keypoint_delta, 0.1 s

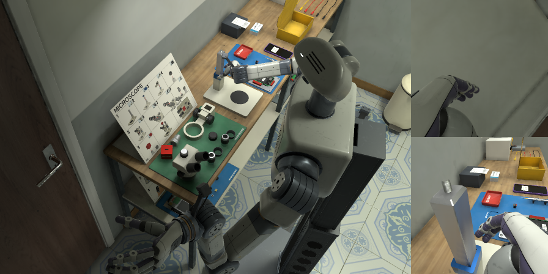R 137 1307 1403, -54 77 33, 52 0 85, 65, tips 15 7 124, 24 87 126, 6 86 125, -10 42 58, -22 41 52. L -149 761 315, -98 -17 0, -6 35 94, 96, tips 15 12 123, 21 -106 124, 4 -106 125, -13 -107 122, -28 -104 102. Base. Camera 2241, 3 79 61, 100 -4 0

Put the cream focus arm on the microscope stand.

R509485457480497474513497528t500483500i500517500m500517500r500499505l500499503 L501500499500499500500500500 B500500500
